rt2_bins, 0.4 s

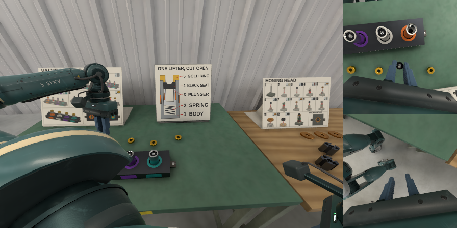R 289 -100 65, 0 1 -100, 99 -17 0, 30. L 167 471 92, -24 -10 -97, -42 91 0, 19. Base. Head 42 33. Camera 96 60 384, 62 56 -55, 67 -74 0

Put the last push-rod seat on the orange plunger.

0 128 128 128 128 128 128 186 74 111 140 128 128 128 255 128 128 128 128 128
